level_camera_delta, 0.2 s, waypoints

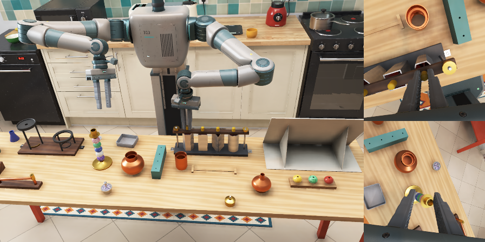R -395 731 1193, -1 91 -42, -62 -33 -71, 39. L -27 899 1234, 0 100 1, -96 0 27, 15. Base. Camera 1049, -3 57 82, 100 6 0

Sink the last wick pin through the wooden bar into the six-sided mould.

R500500500500500500500 L499508500500500500485 B500500500
